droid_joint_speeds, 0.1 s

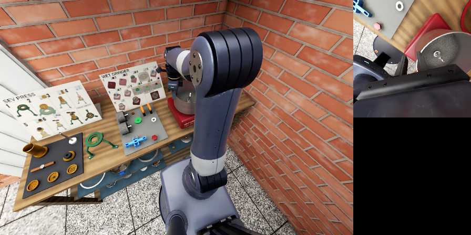R joints 1 23 86 0 70 -65, 485 -10 285, 2 -1 -100, 90 -44 2, 26. Torso joints 541. Base. Camera 10 131 757, 55 -18 -81, -31 -95 0

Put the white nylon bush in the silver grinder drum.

[-0.37, 0.48, 0.04, -0.05, -0.50, 0.42, 0.51, 0.000, 0.000, 0.000, 0.00]
